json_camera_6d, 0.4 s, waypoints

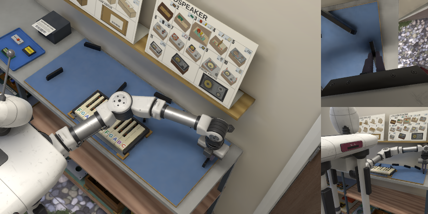R 196 194 1649, -1 51 86, 81 51 -29, 9. Base. Camera 1480, 7 -58 -81
{"arm": {"position": [0.196, 0.194, 1.649], "rotation": [0.591, -0.689, 0.420, 0.807, 0.513, -0.293], "gripper": 0.009}, "base": [0.000, 0.000, 0.000]}

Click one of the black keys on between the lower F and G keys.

{"arm": {"position": [0.080, 0.124, 1.654], "rotation": [0.605, -0.687, 0.402, 0.796, 0.525, -0.302], "gripper": 0.000}, "base": [0.000, 0.000, 0.000]}
